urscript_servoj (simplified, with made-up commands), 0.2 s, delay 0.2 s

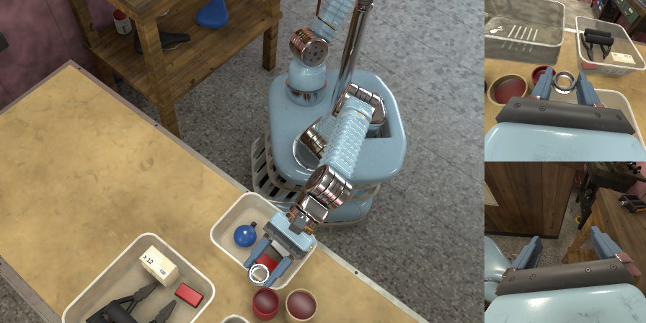R joints -17 -39 -16 115 15 56 104, 340 -270 937, 70 56 -45, 71 -59 38, 94. L joints 40 -9 -20 69 15 44 149, 303 735 1014, 65 62 -44, 69 -72 1, 47. Torso joints 251. Camera 345 1036 1961, -2 -51 -86, -100 4 -1
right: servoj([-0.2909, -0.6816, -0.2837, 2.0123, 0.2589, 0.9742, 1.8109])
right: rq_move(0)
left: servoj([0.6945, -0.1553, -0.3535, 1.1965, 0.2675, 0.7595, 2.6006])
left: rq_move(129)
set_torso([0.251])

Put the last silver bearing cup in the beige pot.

left: servoj([0.6985, -0.1508, -0.3704, 1.1889, 0.2805, 0.7629, 2.5909])
left: rq_move(155)
